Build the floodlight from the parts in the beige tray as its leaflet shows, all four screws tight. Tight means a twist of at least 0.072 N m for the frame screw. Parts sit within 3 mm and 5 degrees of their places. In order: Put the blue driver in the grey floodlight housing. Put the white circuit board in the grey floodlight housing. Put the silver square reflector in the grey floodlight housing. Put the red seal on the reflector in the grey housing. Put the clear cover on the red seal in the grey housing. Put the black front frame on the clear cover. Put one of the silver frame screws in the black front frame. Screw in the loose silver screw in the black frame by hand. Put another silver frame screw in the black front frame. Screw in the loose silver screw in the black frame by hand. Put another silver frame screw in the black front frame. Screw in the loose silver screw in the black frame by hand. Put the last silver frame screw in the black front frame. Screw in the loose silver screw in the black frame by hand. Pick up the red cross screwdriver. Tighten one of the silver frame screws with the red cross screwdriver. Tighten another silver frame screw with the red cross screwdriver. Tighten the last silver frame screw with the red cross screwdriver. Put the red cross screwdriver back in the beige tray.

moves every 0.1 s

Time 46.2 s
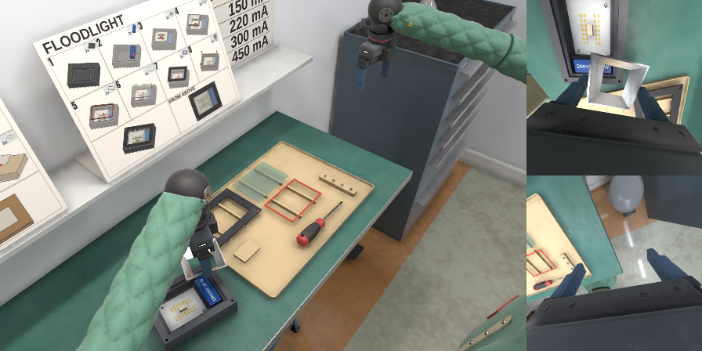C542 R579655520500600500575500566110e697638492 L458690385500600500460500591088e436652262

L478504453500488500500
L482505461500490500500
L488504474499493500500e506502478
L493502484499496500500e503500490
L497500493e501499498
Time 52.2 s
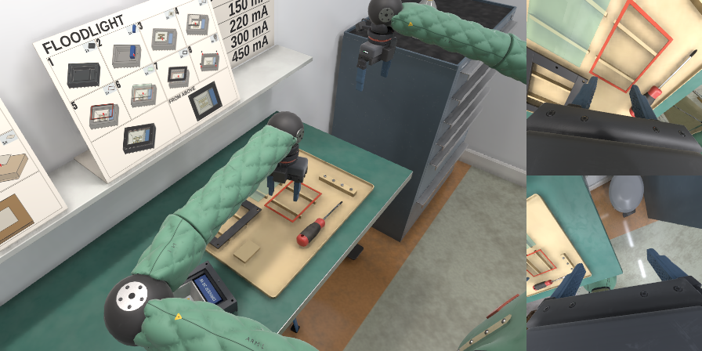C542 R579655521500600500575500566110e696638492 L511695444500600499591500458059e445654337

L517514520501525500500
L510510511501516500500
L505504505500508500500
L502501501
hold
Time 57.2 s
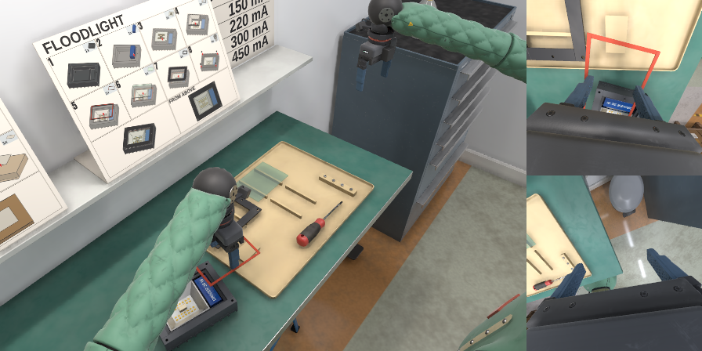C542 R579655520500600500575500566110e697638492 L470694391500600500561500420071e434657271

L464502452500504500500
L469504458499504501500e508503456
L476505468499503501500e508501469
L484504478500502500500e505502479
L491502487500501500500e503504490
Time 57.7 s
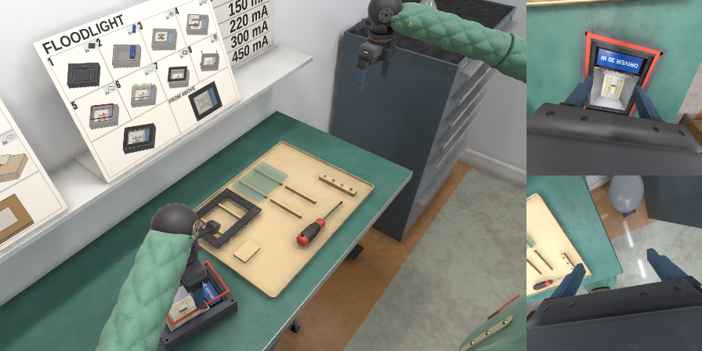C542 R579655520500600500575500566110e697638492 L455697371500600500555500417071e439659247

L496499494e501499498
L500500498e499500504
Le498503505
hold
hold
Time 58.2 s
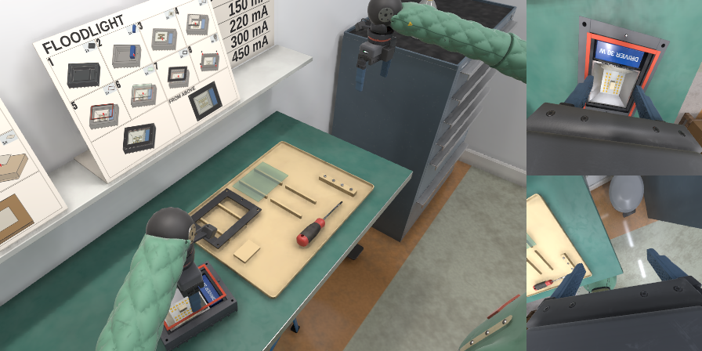C542 R579655520500600500575500566110e696638492 L453697369500600500555500417071e439659245

hold
hold
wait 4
L501499501
hold
hold
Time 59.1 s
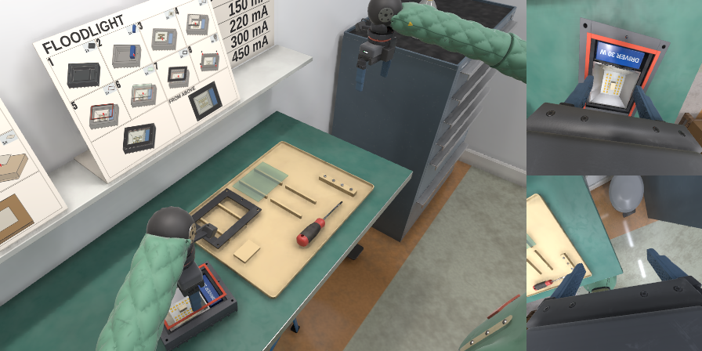C542 R579655520500600500575500566110e696638492 L454697370500600500555500417071e439659245

hold
L501501499
L500505499500501500500
L500507499
L500508499
L501507499
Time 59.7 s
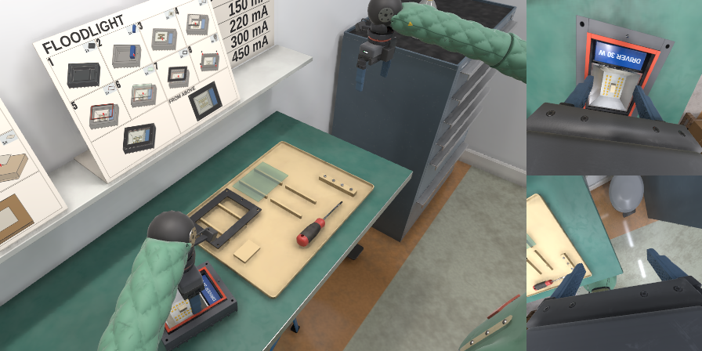C542 R579655520500600500575500566110e696638492 L453701370500600500554500416071e439660245

L501506499
hold
hold
hold
hold
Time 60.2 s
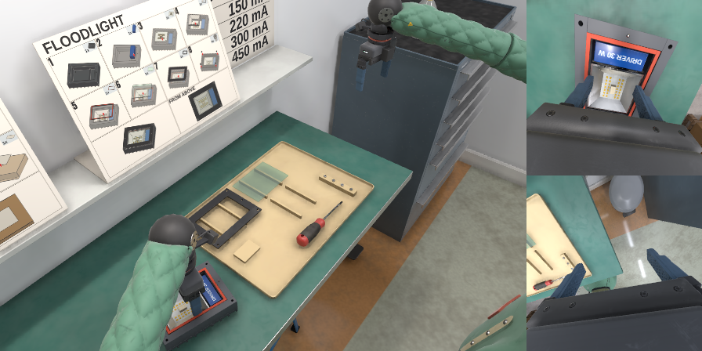C542 R579655520500600500575500566110e696638492 L453702370499600501554501416071e440661244

hold
L501501499
L501499499
L501497499
L501496500
hold
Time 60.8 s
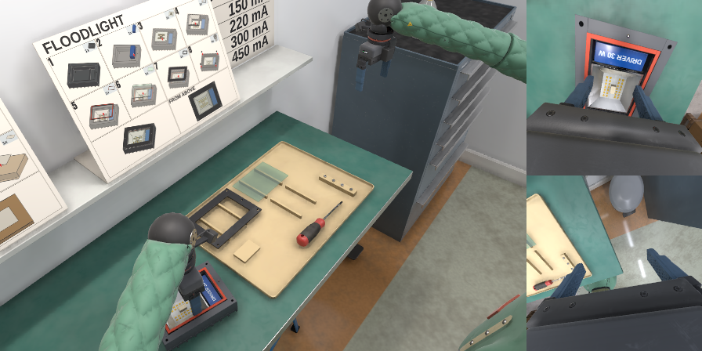C542 R579655520500600500575500566110e696638492 L453701370500600500555500416071e439661245

L501497499
hold
hold
hold
L500500499
L501501498500499500500
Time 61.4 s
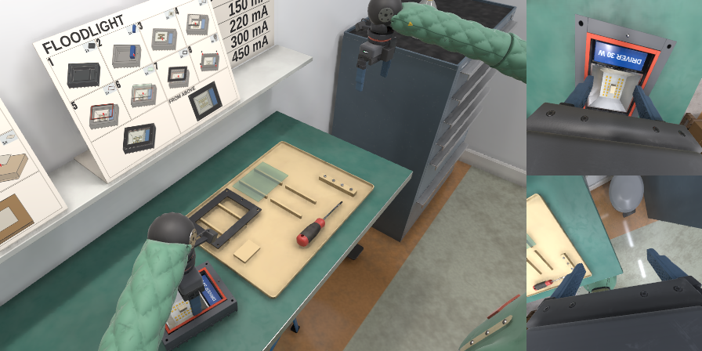C542 R579655520500600500575500566110e696638492 L453701370500600500555500416071e439661245

L501502498
L501502499
L500501499
hold
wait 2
L501499499500500500490
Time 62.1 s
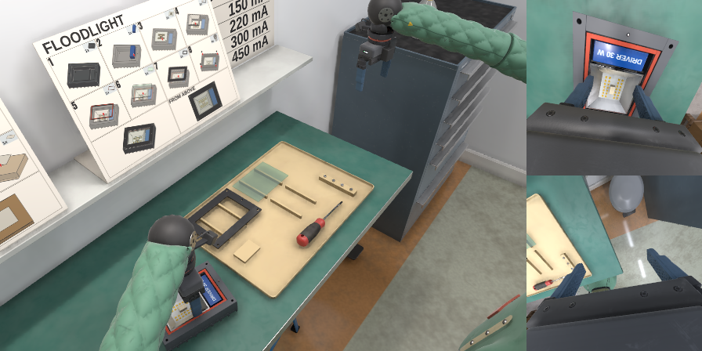C542 R579655520500600500575500566110e696638492 L453702369500600500555500417071e440661244

L501499499500500500490
L501499499500500500490
L501498500500500500503
L501495500
L500491499
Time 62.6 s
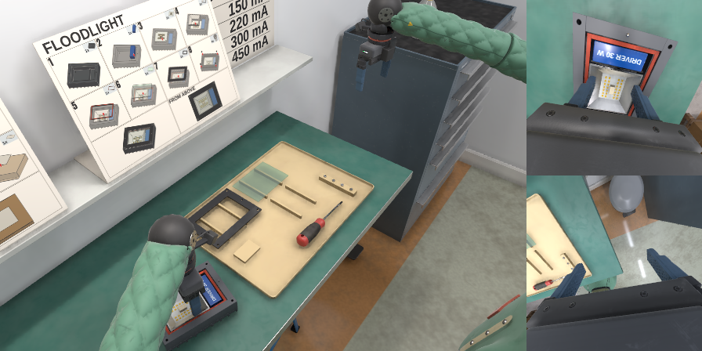C542 R579655520500600500575500566110e696638492 L454702369500600500555499417064e439661245

L503485505
Re493501502 L507480516501498500500e493493523
L512480530500497500540e490492539
L517485543500497500540e488495553
L521490553500496500524e489496565
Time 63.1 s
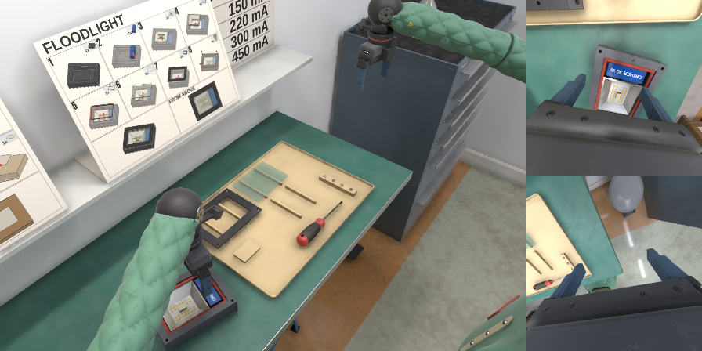C542 R579655520500600500575500566110e696638492 L458693382500600500558500419105e436657259

Re496501501 L523495555500496501500
L523497556500496501500
L523497557501495500500
L523500557501495500500
L522499557501496500500
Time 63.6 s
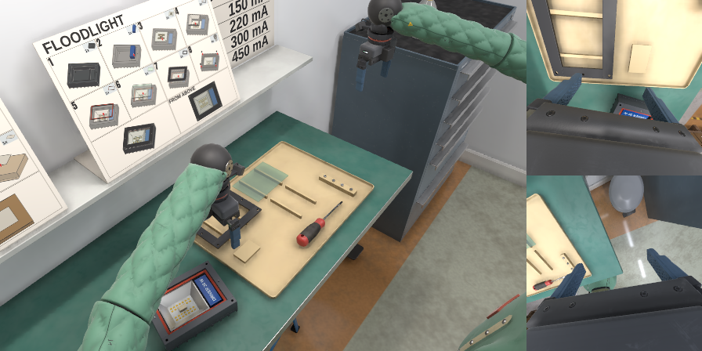C542 R579655520500600500575500566110e696638492 L471692413500600500565500424110e434655294

L522499556501496500500
R500498498 L522499556501496500500
L522499556500496500500e515497564
L522499555500496500500
L521501554501496500500
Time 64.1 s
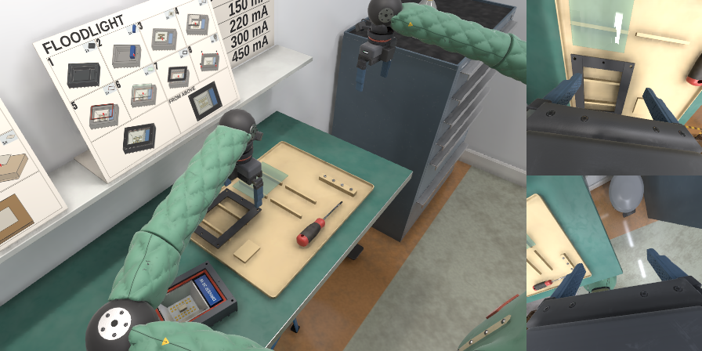C542 R579656520500600500575500566110e696638492 L483692445500600499571499429110e441654327

L520506553501496500500
L518511547501496501500
L514515537501496501500e519508540
L510515525e514506527
L505510515501499500500e510508519
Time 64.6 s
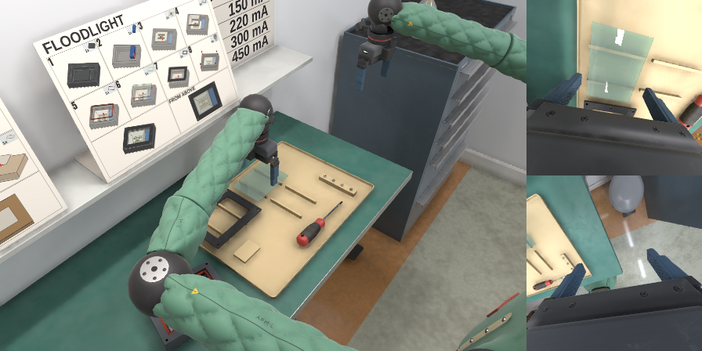C542 R579655520500600500575500566110e696637492 L493699468500600499575499434110e451656349

L502505507501499500500e506509511
hold
hold
hold
hold
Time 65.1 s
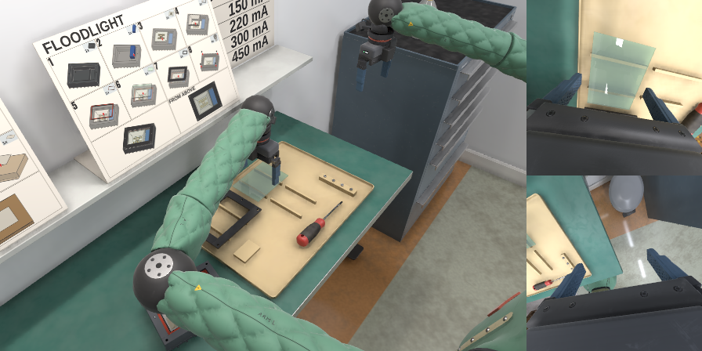C542 R579655520500600500575500566110e697637492 L493701471500600500576500435110e452657351

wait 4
L499498498
hold
hold
hold
L501502499
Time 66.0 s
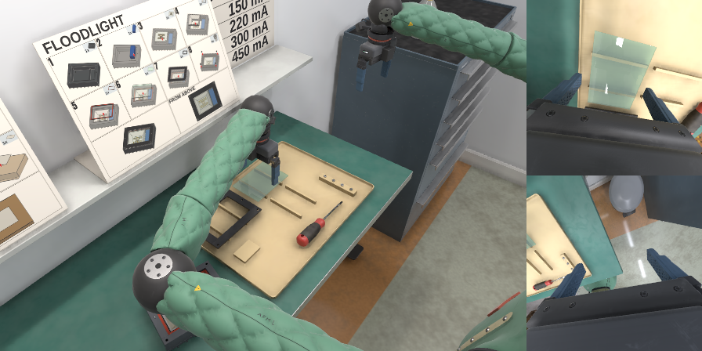C542 R579655520500600500575500566110e697637492 L493701470500600500576500435110e452657351

L502506499
L503509499
L503510499
L502509499
L501506499
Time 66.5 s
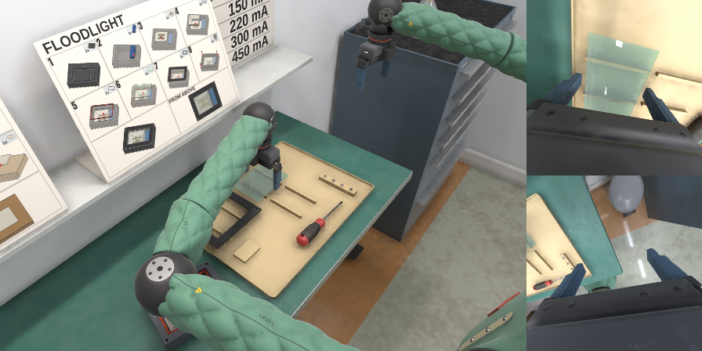C542 R579655520500600500575500566110e697637492 L494706471500600500576500435110e452660351

L501503499
hold
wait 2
L499498498500500500488
hold
hold
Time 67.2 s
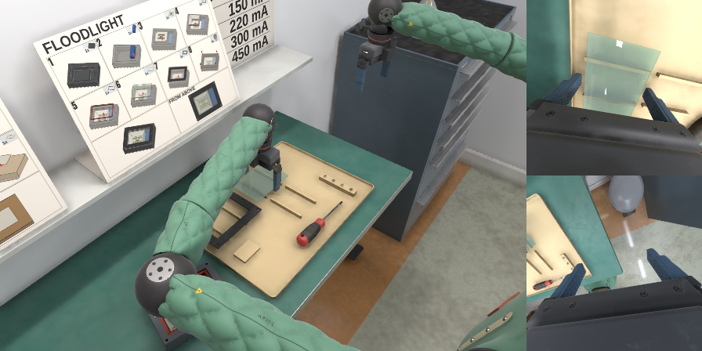C542 R579655520500600500575500566110e697637492 L494707470500600500576500435110e452660351

hold
hold
hold
L501495499
L501490499
L500486499
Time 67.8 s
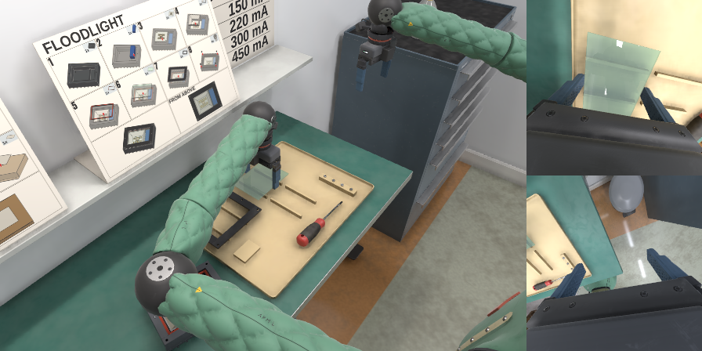C542 R579655520500600500575500566110e697637492 L494705470500600500576500435101e452660351

L500484499
L500487499
L500493499
hold
hold
L498495495
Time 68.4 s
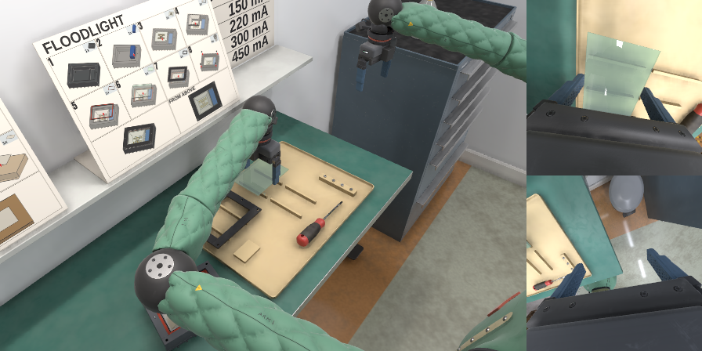C542 R579655520500600500575500566110e697637492 L494701471500600500576500435101e452658352

L497492491
L494487484500501500500e495495490
L492484476500502500500
L487482466500503500500
L483483457500504500500
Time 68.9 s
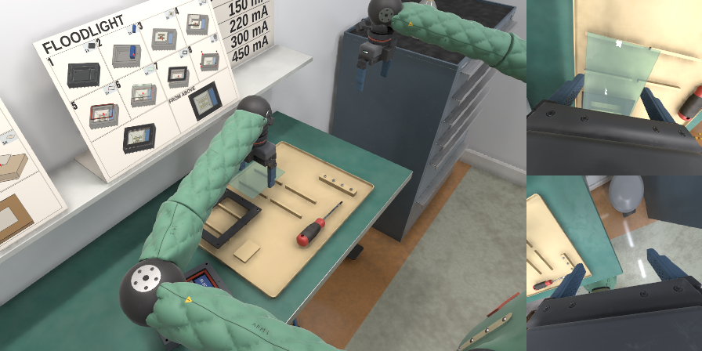C542 R579655520500600500575500566110e697637492 L490695460500600500574500433101e447655342

L480489448500504499500
L478495442500504499500e481504448
L477498439499505500500e483504445
L477499439499505500500e486503444
L476500438499505500500
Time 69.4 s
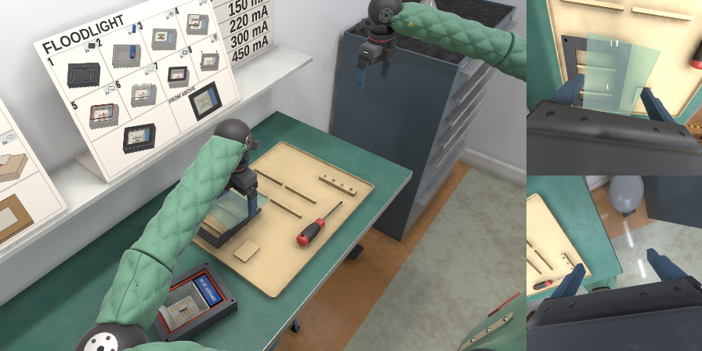C542 R579656520500600500575500566110e697637492 L478692430500600501568501427101e437655311

L475498438499504500500
L476499439499504500500
L476499439500505499500e498503439
L476499438500505499500
L477499439499504500500
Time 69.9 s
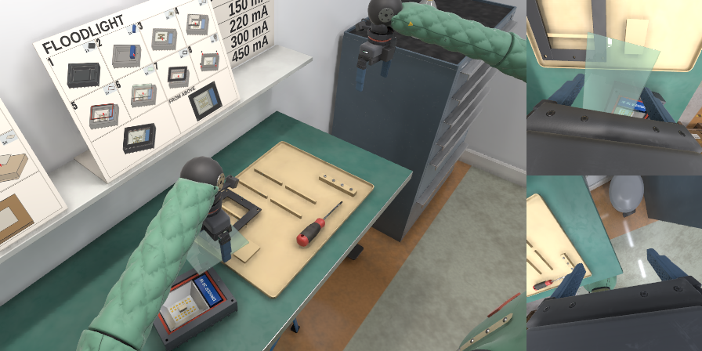C542 R579655520500600500575500566110e697637492 L464692397500600501561500421101e434656275

L479501444499504500500
L482503452500504500500
L484504461500503500500
L488504470500502500500e508500473
L492503480499501500500
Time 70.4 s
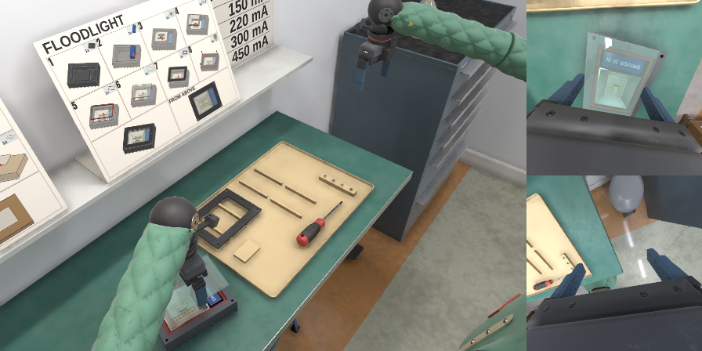C542 R579655520500600500575500566110e697637492 L454694372500600500556500417101e438658248

L496502487499501500500
hold
hold
L501498499
hold
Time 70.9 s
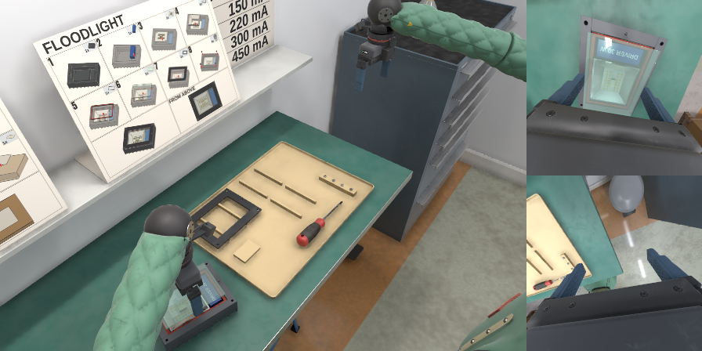C542 R579655520500600500575500566110e697637492 L453695369500600499555499417101e439658245

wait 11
L501499500
hold
L501498500
L501498500
hold
L501499499
L501502499
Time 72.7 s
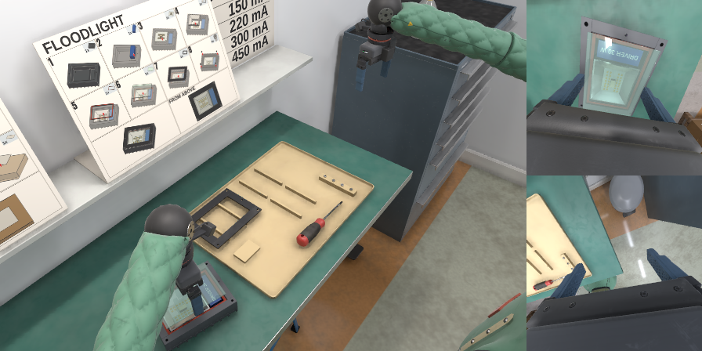C542 R579655520500600500575500566110e697637492 L453695369500600500555499417101e439658245

L501504499
L501506499
L501507499
L501507499
L501506500
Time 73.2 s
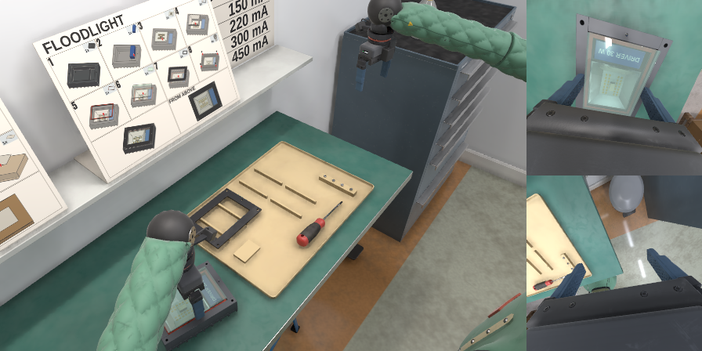C542 R579655520500600500575500566110e697637492 L453700369500600499555499417101e439659245

hold
hold
L500498499
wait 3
L501498500
L501497500
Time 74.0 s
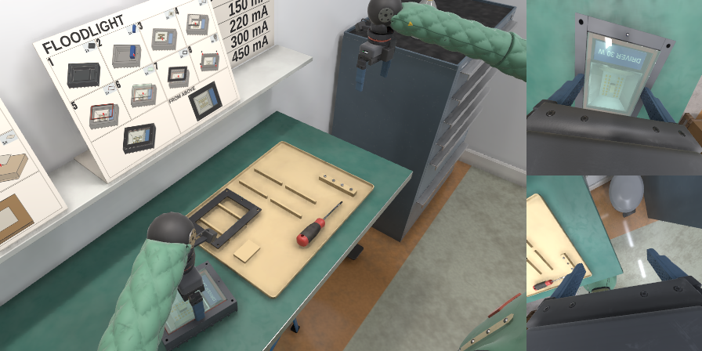C542 R579655520500600500575500566110e697637492 L453701369500600500555499417101e439660245

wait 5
L500499499
hold
L501499499
L501499499
hold
hold
hold
L501499499501501500514
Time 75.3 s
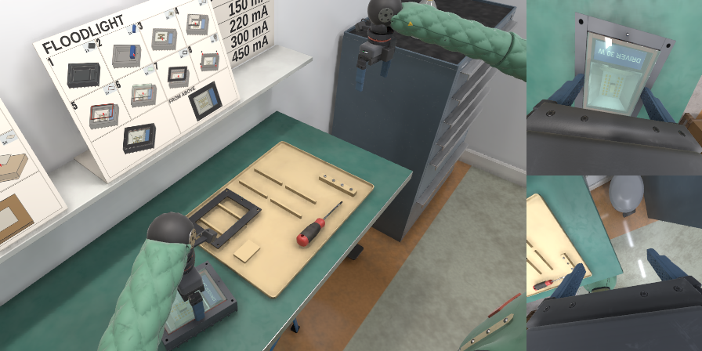C542 R579655520500600500575500566110e697637492 L453701369500600500555499417101e440660245

L501499499501501500505
L500498499500500500500
hold
L501496500
L502491501
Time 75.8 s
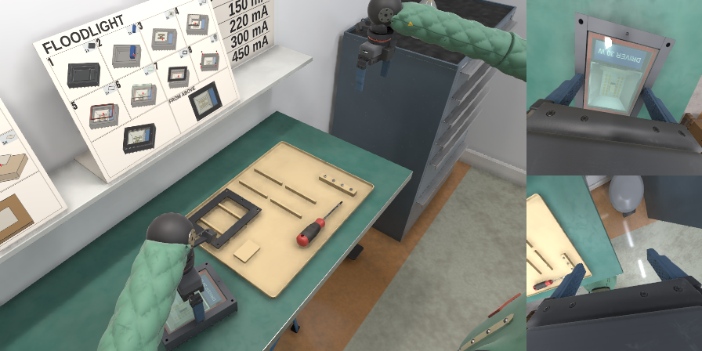C542 R579655520500600500575500566110e697637492 L453700369500600500555500416106e440660244

L503487509500499500500
L505484521500497500500
L508484534500496500460
Re493501502 L510487546500495501460e488495555
L512492554500494501460e490494564
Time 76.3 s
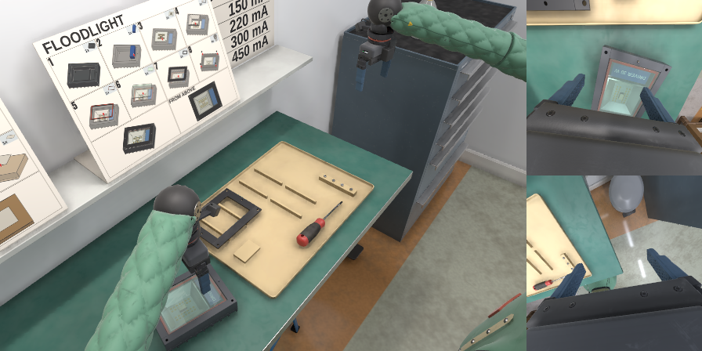C542 R579655520500600500575500566110e697637492 L456693384500600500560500420089e436658261

L513495558500493500467
L513498559500493500500
L513498559501493500500
L513501557501493500500
L512506554501494501500e505503561
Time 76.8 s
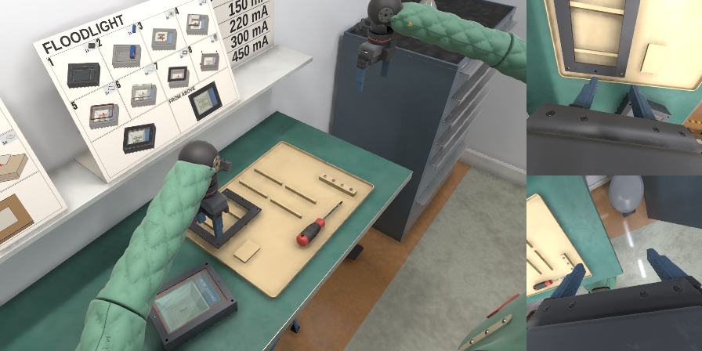C542 R579655520500600500575500566110e697638492 L463693416501600499570499428056e434657295

L510512548501494501500e506504551
L508516538501495500500e506508541
L505516526501496500500e506510532
L502510515e504506520
L501504506501499500500e503505513
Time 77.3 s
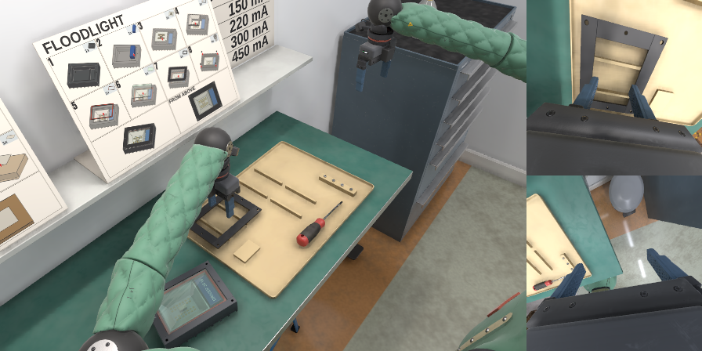C542 R579656520500600500575500566110e697637492 L468700436500600500575500434056e437658313

L501501501
hold
hold
hold
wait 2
L499499498
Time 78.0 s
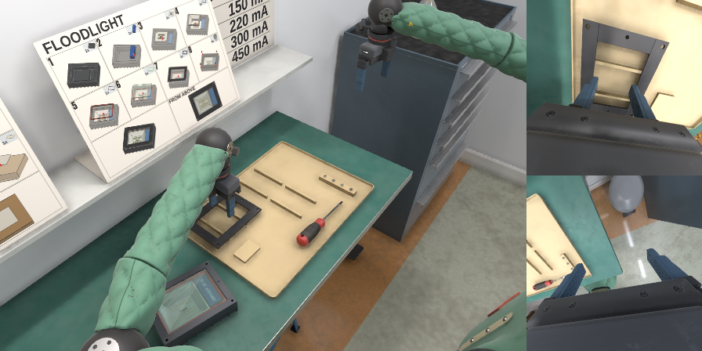C542 R579655520500600500575500566110e697637492 L468701436500600500576500435056e437659314

hold
hold
hold
L500501498
L500505497
L500509496
